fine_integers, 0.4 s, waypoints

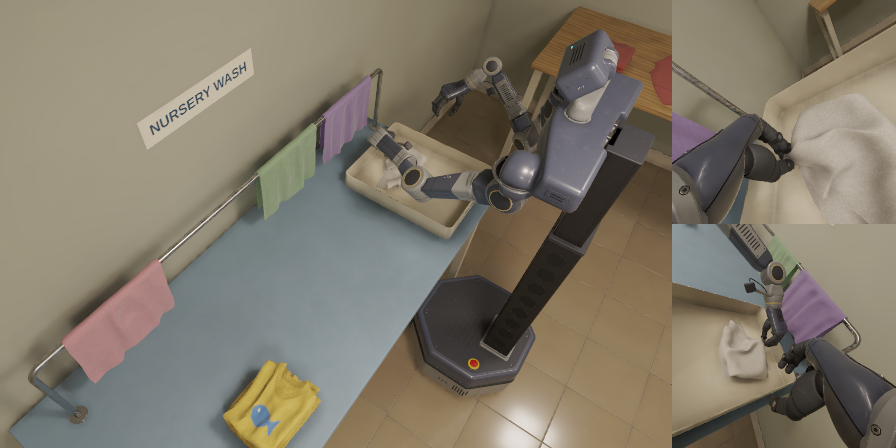R 482 -276 1012, 12 12 -98, 69 70 17, 42, tips 15 19 124, 23 75 125, 6 75 125, -10 40 66, -22 39 60. L 615 -105 859, 5 -13 -99, -31 94 -14, 0, tips 14 -37 125, 25 -48 125, 9 -50 127, -10 -43 56, -22 -42 51. Base. Camera -25 1192 2218, 34 -51 -79, -81 -59 3
48234,-27617,101227,11563,28358,2468,4158,1485,1854,12404,2345,7518,12513,627,7506,12531,-1004,3998,6608,-2170,3895,5952,61538,-10547,85873,-4999,30667,-2169,0,1427,-3695,12521,2489,-4809,12488,867,-5013,12656,-970,-4327,5565,-2197,-4169,5082,0,0,0

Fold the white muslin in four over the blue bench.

48241,-27666,101198,11570,28359,2472,4180,1495,1834,12405,2342,7525,12511,624,7513,12527,-1006,3997,6614,-2150,3898,5961,60740,-8187,88369,-4996,30701,-2175,0,1672,-5635,11844,2164,-4057,12185,582,-4106,12158,-980,-4289,5561,-2164,-4170,5081,-4,6,1
